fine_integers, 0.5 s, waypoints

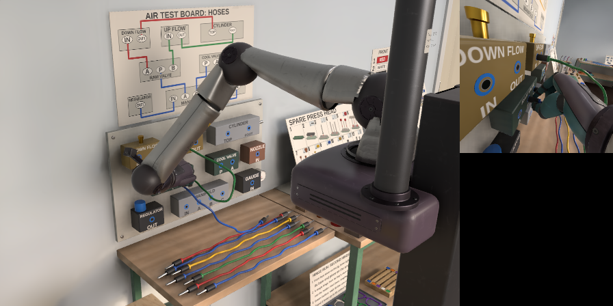R 637 91 1050, 58 -33 -74, -1 -91 41, 0, tips 11 38 123, 15 61 126, 7 45 63, -10 43 56, -22 42 51. Base. Camera -405 790 1604, 71 -61 -35, -66 -75 0
63688,9095,104955,26044,1682,8380,0,1089,3821,12313,1534,6085,12626,652,4499,6273,-991,4316,5611,-2172,4159,5120,0,0,0

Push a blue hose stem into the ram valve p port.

63239,9519,105670,26052,1780,8488,663,1109,3236,12338,1506,6623,12668,645,4511,6311,-1003,4343,5599,-2102,4076,5181,32,4,0
